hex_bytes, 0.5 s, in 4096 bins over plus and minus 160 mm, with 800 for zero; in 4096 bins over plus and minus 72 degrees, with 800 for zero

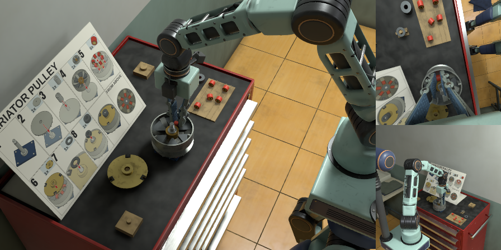R -28 1003 821, 0 100 0, 89 0 -46, 13. Base. Camera 1085, 0 78 62, 100 0 0

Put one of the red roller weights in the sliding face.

8047FA82C7FC801804D52800800800
